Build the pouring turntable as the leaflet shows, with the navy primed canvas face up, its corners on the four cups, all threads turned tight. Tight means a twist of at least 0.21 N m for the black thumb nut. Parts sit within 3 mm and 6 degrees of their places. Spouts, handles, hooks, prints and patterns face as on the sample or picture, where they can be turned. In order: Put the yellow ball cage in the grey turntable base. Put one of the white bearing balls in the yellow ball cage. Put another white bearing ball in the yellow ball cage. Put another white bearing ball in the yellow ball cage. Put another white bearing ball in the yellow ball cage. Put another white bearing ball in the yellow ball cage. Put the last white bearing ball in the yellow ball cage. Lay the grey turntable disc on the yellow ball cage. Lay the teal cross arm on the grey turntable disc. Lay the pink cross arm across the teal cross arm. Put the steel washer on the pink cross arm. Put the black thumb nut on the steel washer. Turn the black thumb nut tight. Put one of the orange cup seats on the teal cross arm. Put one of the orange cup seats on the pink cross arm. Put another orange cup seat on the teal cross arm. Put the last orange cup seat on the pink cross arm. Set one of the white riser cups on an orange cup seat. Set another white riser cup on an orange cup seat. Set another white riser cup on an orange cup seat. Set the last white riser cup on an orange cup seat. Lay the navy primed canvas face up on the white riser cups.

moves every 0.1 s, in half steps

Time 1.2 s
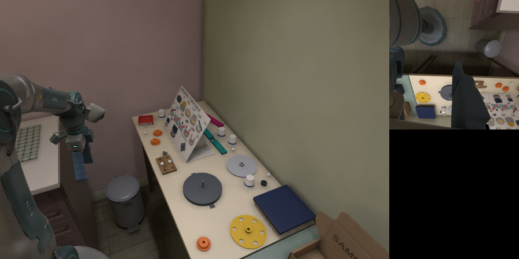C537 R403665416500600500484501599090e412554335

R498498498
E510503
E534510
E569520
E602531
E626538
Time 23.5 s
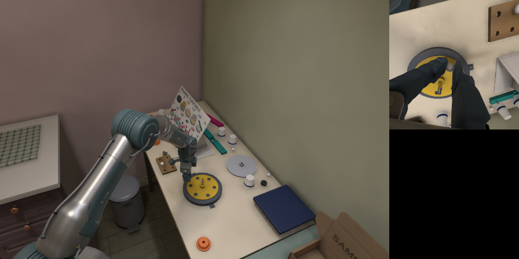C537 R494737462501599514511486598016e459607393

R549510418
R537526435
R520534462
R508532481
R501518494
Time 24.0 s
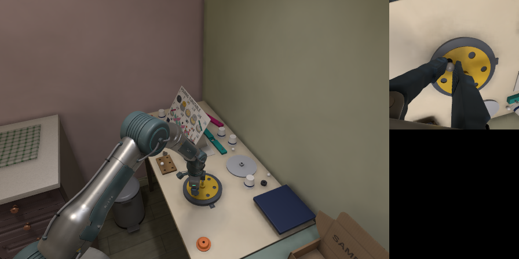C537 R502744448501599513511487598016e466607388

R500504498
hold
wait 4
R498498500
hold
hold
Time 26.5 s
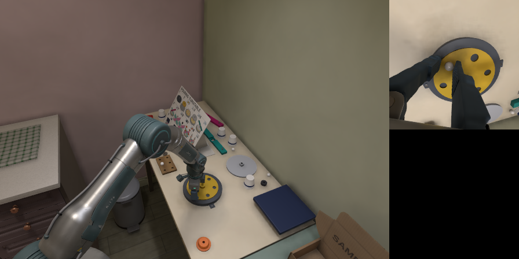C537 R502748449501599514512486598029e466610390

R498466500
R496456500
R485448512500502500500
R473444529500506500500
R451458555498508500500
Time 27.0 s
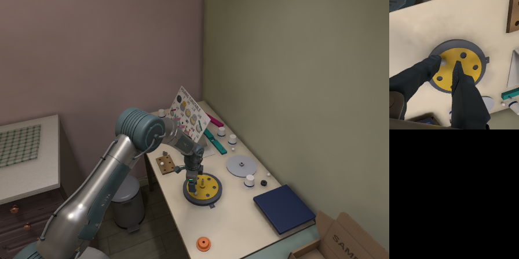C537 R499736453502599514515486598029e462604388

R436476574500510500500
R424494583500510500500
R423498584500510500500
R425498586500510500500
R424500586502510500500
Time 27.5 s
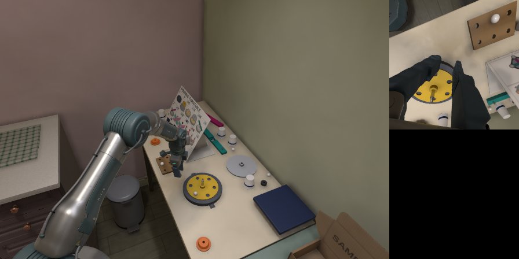C537 R480735475503599513523487596029e451609398

R423500586502510500500
R424500583502510500500
R425504583502510499500
R427508580502510501500
R438520570503510501500
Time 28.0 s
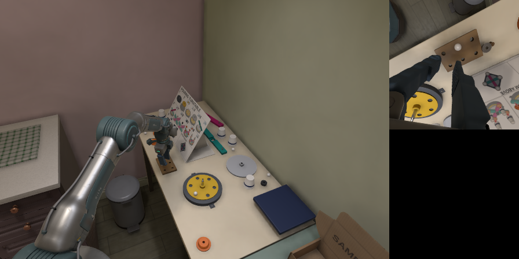C537 R462737497504599513532487594029e439623408

R453532554502508499500
R470538530500506500500
R485534512
R496518501
hold
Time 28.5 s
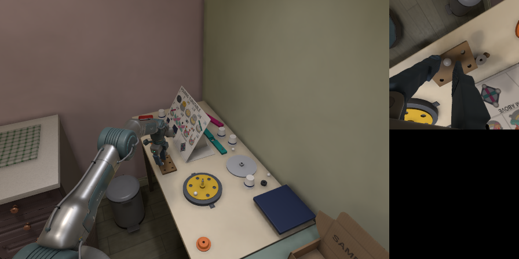C537 R456745503505599512535487593029e435637412

hold
R499496496502500499500
hold
hold
R499512496
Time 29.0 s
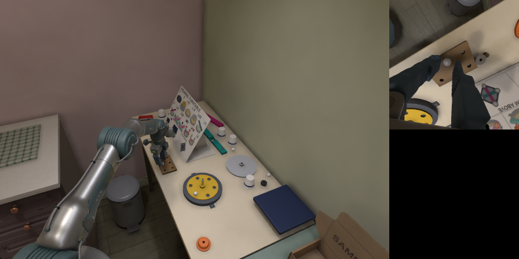C537 R456745503505599513535486592029e435636412

R500526494
R499532492
R498522494
hold
hold
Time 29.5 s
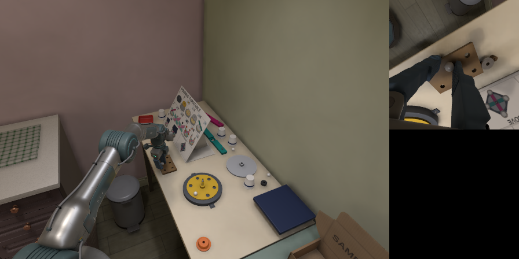C537 R456751502505599513535486593029e435640412

R499496498
hold
R499498498500500500471
hold
R499496496
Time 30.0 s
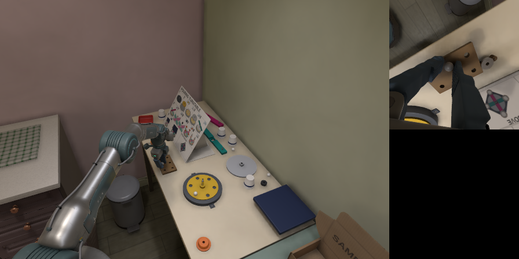C537 R456751502505599512535487593018e435641413

hold
hold
hold
hold
hold
R497484497
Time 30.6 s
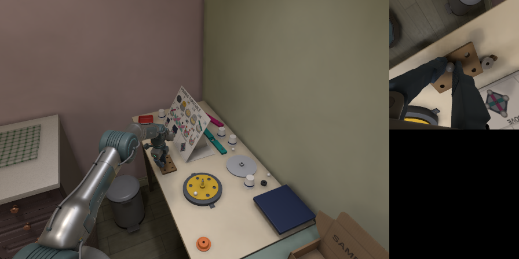C537 R457751502505599513535486593017e435640412

R500470496
R509452486
R525446471
R547450450
R565464430
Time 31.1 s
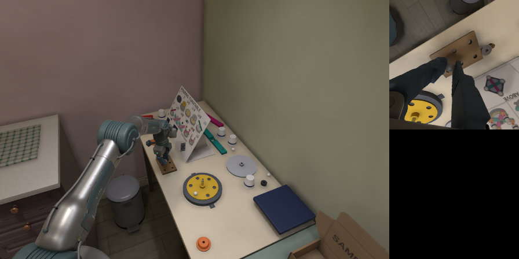C537 R463741496505599513535486592017e438628409

R576478419
R578484419
R578490419
R578490419500502500500
R576492419
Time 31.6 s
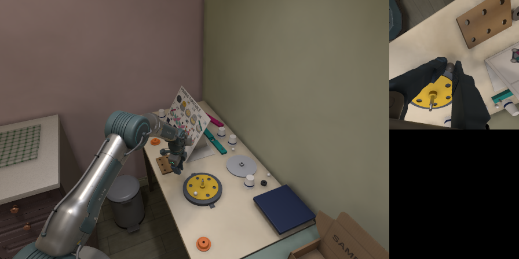C537 R484738475505599514536486592017e450613400

R575496422
R564510434497500499500
R551524448
R528532468
R511532483
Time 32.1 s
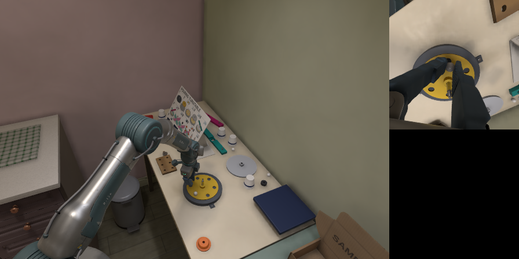C537 R497742463504599513536486592017e460612395

R500520494
hold
hold
hold
hold
R499504498
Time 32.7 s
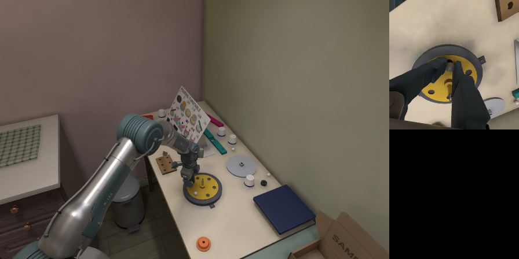C537 R497745462505599513536487592017e460613395

R499510498
R499512498
R499508498
R499504498
hold
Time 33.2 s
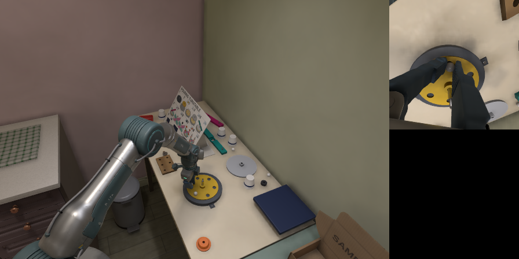C537 R497748462505599513536487592017e461616396

hold
hold
R499496496500500500510
R497496497500500500509
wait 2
R499496498
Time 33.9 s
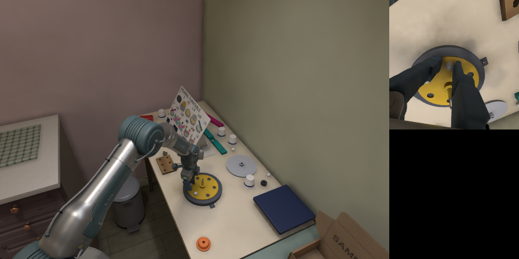C537 R497748462505599512536487592027e461615396

hold
hold
hold
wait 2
R500488500502500499503
R500478500
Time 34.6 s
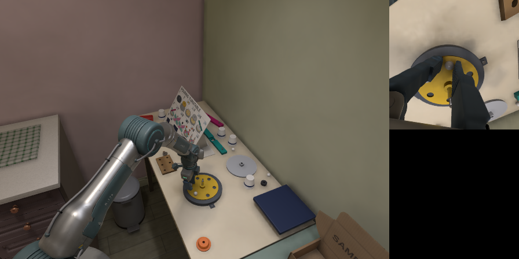C537 R497747463505599513536486592026e461615396

R500464500
R496456500
R485442500
R469434497
R440432496
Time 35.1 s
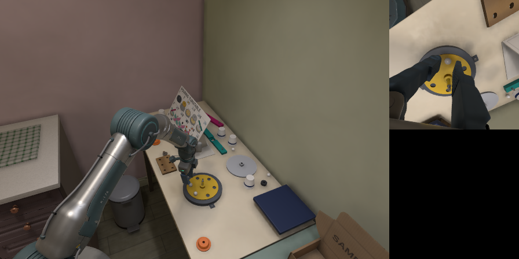C537 R494736463505599513536486592029e457606393

R416438494
R399446494
R395452496
R395456494
R395456494
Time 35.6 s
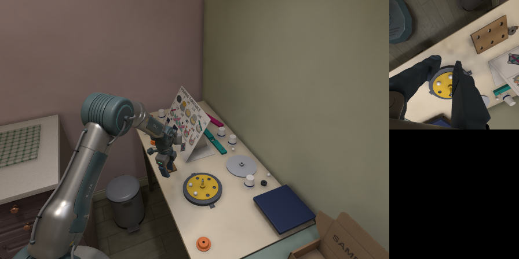C537 R468722462506599513536485592029e443592390

R395456494
R395454494
R395454494
R392454493
R393456495
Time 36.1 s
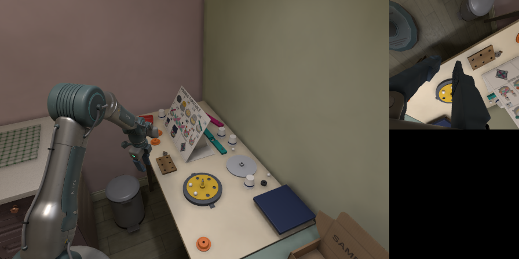C537 R441711461506599513536485592029e427582385

R395456494
R395458494
R396462494
R405480494
R422500494
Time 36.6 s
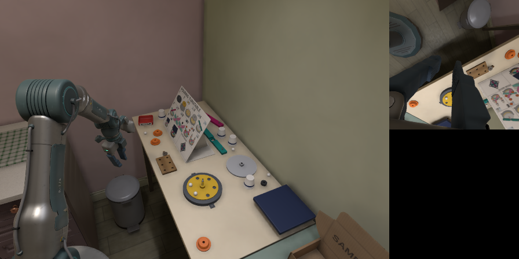C537 R416703460506599513536485592029e414576380

R451520496
R478526498
R495520498
hold
hold
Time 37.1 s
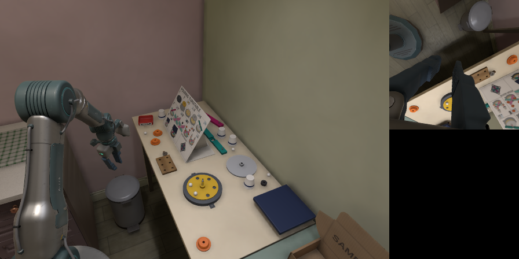C537 R412708460505599513536486592029e411578382

hold
hold
B501504500
B503512500
B505522500
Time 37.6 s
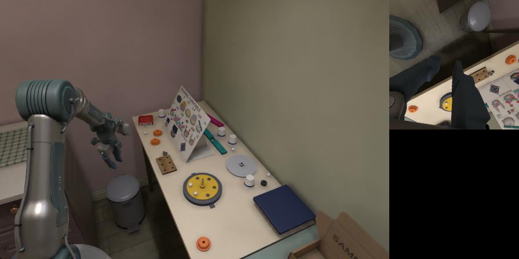C537 R412708462505599513536486592029e411578384

B507530500
B509538500
B511546500
B513553500
B515559501
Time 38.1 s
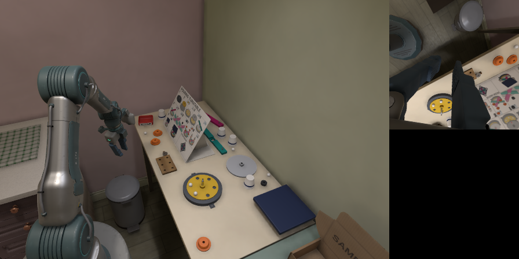C537 R414708486505599513536486592029e413578405

B516564501
B516568500
B516570500
B517571500
B517571501
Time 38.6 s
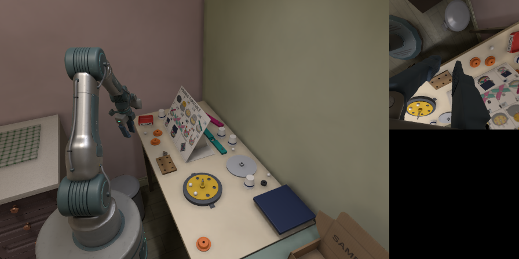C537 R416708521505599513536486592029e415578440

B517570500
B517568500
B516565500
B514560501
B513555501
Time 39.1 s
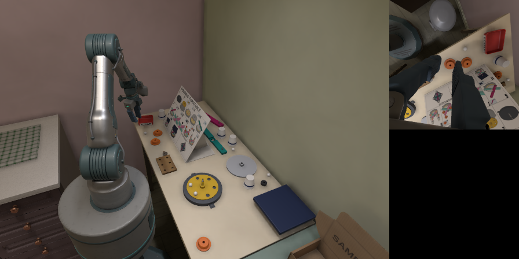C537 R419708555505599513536486592029e418578475

B512548500
B510541500
B508532500
B505524500
B503515500
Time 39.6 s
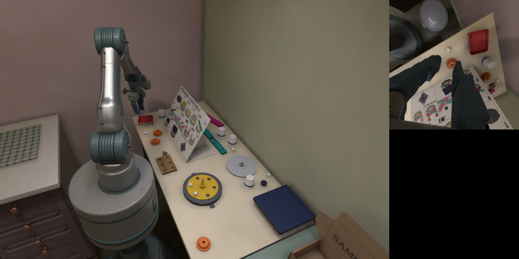C537 R420708573505599513536486592029e419578495

hold
hold
hold
hold
hold
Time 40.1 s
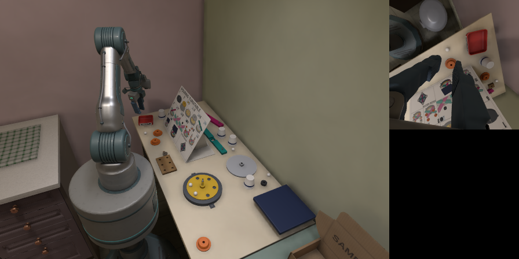C537 R420708574505599513536486592029e419578496

hold
R499506496e499512503
R499518496e499524503
R499534496e500540504
R499546498e500548506
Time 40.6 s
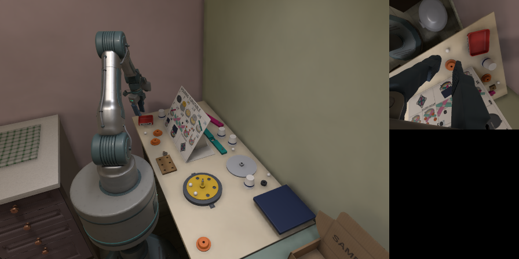C537 R420713574505599513536486592029e419582497

R499554498e499554509
R499548498e500550506
R499540498e499546503
R499536498e501544502
R499540496e499546503
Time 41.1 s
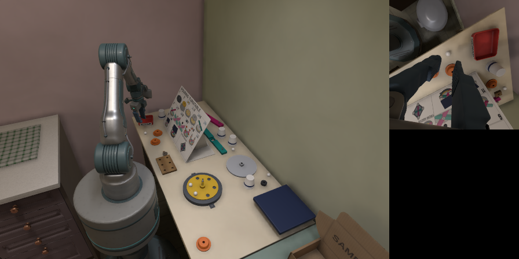C537 R420726574505599513536486592029e419594497

R499542498e500548504
R499542498e500548504
R499540498e499546503
R499538496e499546503
R499536498e500544500
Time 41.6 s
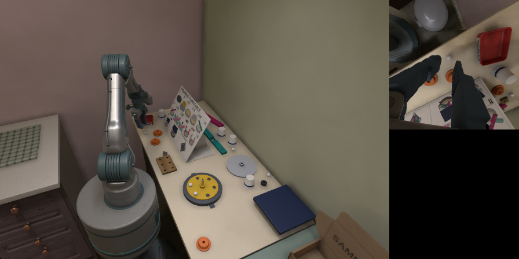C537 R420737574505599513536486592029e419605497

R499528498e500540496
R499514498e499526498
hold
hold
hold
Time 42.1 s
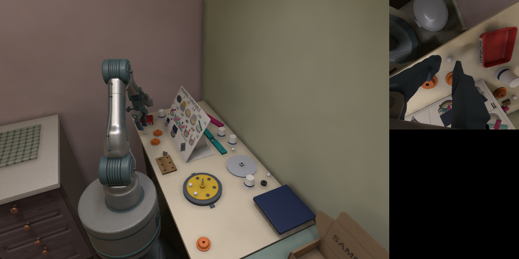C537 R420740574505599513536486592029e419610496

hold
R502516495
R506534489
R508540488
R505532492
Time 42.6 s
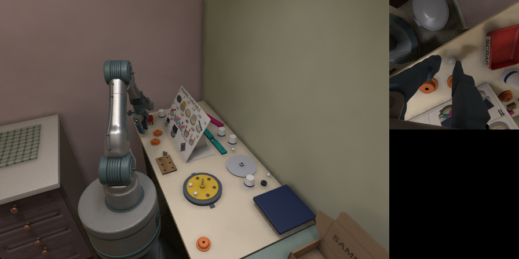C537 R421746573505599513536486592029e420612499

R502518495
hold
hold
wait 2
R500496511
R502496521
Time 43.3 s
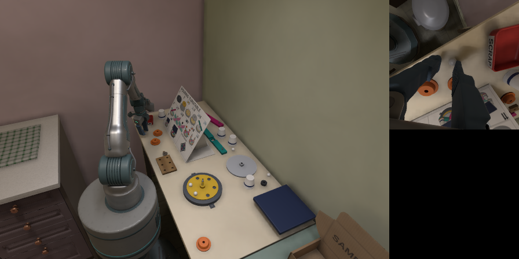C537 R421748572505599513536486592029e420613500

R500500517
R500506504
R499514496
R499522496
R499524496
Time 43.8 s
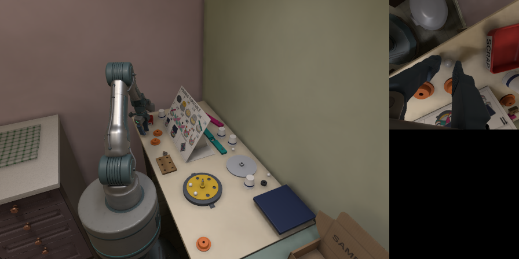C537 R422751575505599513536486592029e420616503

R499520496
R499510496
hold
hold
hold
R499498498500500500471
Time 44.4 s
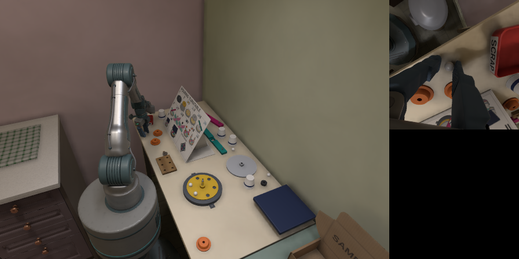C537 R421754575505599513536486592029e420617504

hold
hold
hold
hold
hold
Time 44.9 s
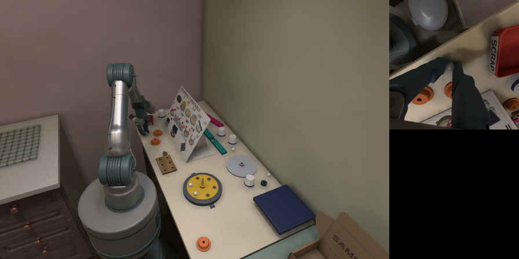C537 R422754575505599513536486592017e420618504

hold
hold
R497486499
R500472496
R509452484500498500500
R523442465500494500500
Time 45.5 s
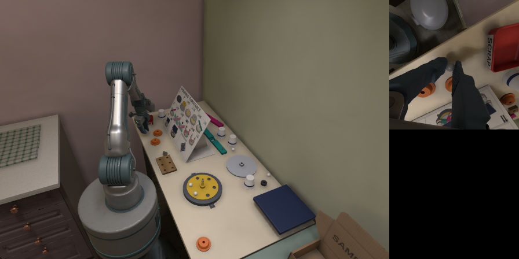C537 R423748573505599513535486593016e420614501

R543446439500492500500
R559462417500492500500
R568476404498490501500
R569480403497490499500
R569482405497490499500
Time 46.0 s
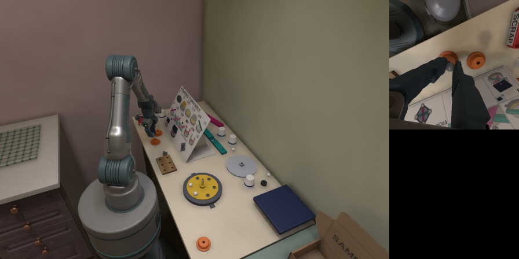C537 R438740552503599514527486595016e428602486

R570484403499490498500
R571484402499490498500
R570484402500492498500
R568484404498492499500
R569484403498490500500
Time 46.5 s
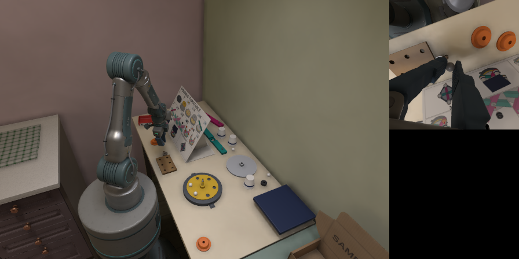C537 R456736528502599514519485597016e436593470

R570484404498490500500
R570484404498490498500
R569484404498490498500
R571484403498490498500
R572484400498492498500
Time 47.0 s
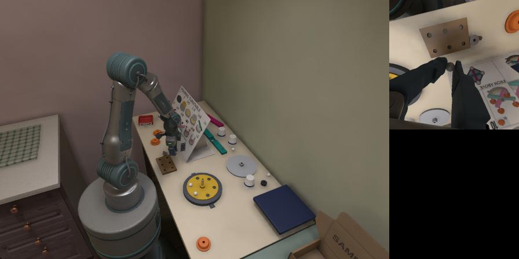C537 R474732504500599514510486598016e442589455

R572484402498492498500
R569482403498490498500
R571484402498490498500
R571484402498490498500
R572484401498490498500
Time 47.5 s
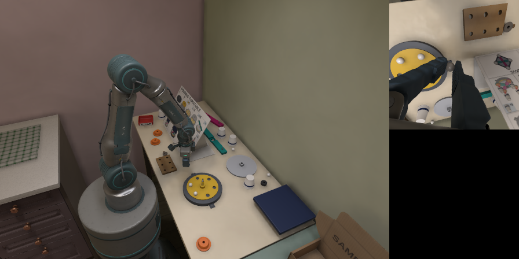C537 R492729479499599515501485599016e445587443

R572484402498490498500
R572484402498492498500
R572486403496492498500
R571490404496490500500
R566514409498490500500
